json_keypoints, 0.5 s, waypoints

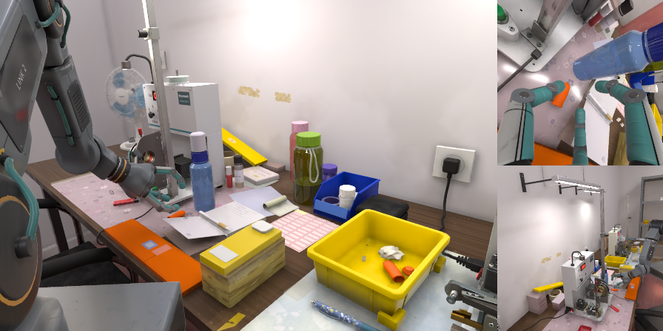R 76 591 68, 61 46 -65, 77 -55 33, 53, tips 0 -35 147, 30 17 147, -30 18 147. Camera 292 -183 406, -1 95 -32, 100 0 -5
{"arm": {"points": [2.9, 535.5, 146.1, 47.7, 610.9, 56.3, 103.9, 570.3, 80.2], "thumb": [0.0, -34.8, 147.0], "index": [30.0, 17.3, 146.8], "middle": [-29.8, 17.5, 146.9]}}

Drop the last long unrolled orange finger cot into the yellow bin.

{"arm": {"points": [6.7, 549.6, 100.1, 50.0, 626.7, 11.1, 107.0, 587.3, 34.9], "index": [29.2, 16.9, 146.2], "middle": [-29.6, 17.1, 146.8]}}
